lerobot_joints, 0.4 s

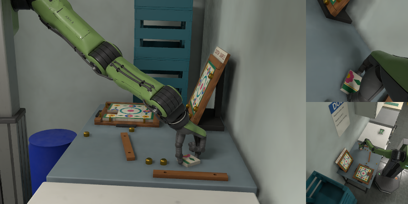R joints 150 137 37 -74 -92, -245 -657 856, -4 -1 -100, 44 -90 -1, 30, tips 15 14 125, 15 76 125, 6 43 72, -10 40 64. Torso joints 791. Base. Camera -1105 -427 1283, 95 -12 -27, -12 -99 3
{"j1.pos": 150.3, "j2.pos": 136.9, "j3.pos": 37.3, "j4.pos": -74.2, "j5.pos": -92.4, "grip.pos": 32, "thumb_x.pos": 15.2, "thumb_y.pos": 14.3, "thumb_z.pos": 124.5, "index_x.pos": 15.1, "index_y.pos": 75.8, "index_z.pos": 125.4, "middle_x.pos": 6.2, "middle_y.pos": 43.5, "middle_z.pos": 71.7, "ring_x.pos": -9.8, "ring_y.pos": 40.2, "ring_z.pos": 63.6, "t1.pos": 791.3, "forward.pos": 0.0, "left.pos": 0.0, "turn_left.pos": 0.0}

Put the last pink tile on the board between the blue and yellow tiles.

{"j1.pos": 150.0, "j2.pos": 136.1, "j3.pos": 40.2, "j4.pos": -78.8, "j5.pos": -91.9, "grip.pos": 16, "thumb_x.pos": 16.2, "thumb_y.pos": 38.0, "thumb_z.pos": 119.6, "index_x.pos": 17.1, "index_y.pos": 53.9, "index_z.pos": 120.4, "middle_x.pos": 6.2, "middle_y.pos": 43.5, "middle_z.pos": 67.0, "ring_x.pos": -9.8, "ring_y.pos": 40.2, "ring_z.pos": 59.3, "t1.pos": 791.4, "forward.pos": 0.0, "left.pos": 0.0, "turn_left.pos": 0.0}
